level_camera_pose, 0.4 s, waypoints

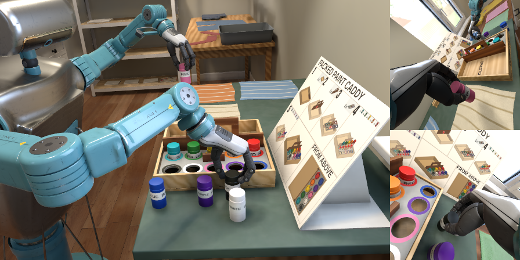R 57 442 681, 3 99 10, 97 0 -25, 29, tips 15 23 124, 21 68 125, 4 67 125. L -62 306 1177, 18 98 -11, -67 20 71, 30, tips 15 -22 125, 21 -67 125, 5 -67 125. Base. Camera 518, -3 42 90, 100 7 0
R514610420503599510597500475029t500500500i500500500m500500500 L485577544518598489433520571030t500500500i500500500m500500500 B500500500

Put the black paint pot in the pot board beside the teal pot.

R514597421503599510597500476014t502516496i500489497m500496499 L485577544518598489433520571015t501483496i500509498m500506498
